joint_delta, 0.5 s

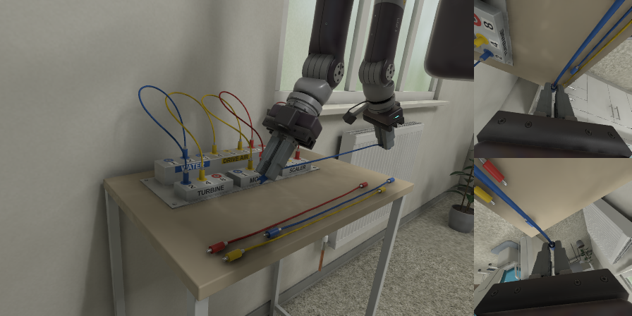R joints 4 43 42 95 90 -33 17, 355 -332 108, -4 -54 -84, 94 -31 16, 11. L joints -31 59 18 100 125 -36 9, 360 135 105, 0 57 -82, -97 -19 -13, 11. Torso joints 899. Base. Camera 10 507 284, 73 -62 -30, -63 -78 6

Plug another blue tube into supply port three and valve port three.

R565346491604541622552489 L552336530613475605610489 B500500500
